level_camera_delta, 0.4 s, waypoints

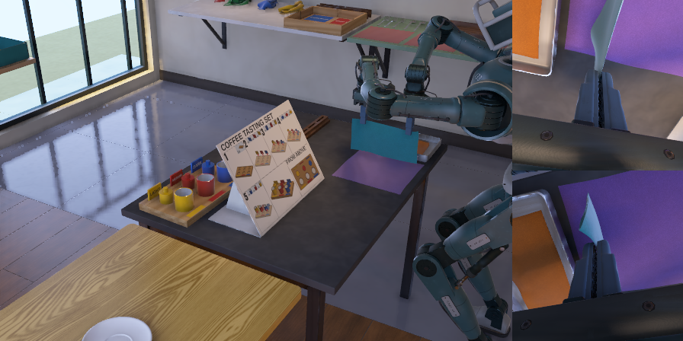R 531 863 1914, 1 100 2, -52 2 -86, 2. L 388 862 2008, 0 100 -1, -52 -1 -85, 2. Base. Camera 1007, 0 47 88, 100 0 0

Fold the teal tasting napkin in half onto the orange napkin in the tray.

R507505521500501500503 L508506521500500500503 B500500500
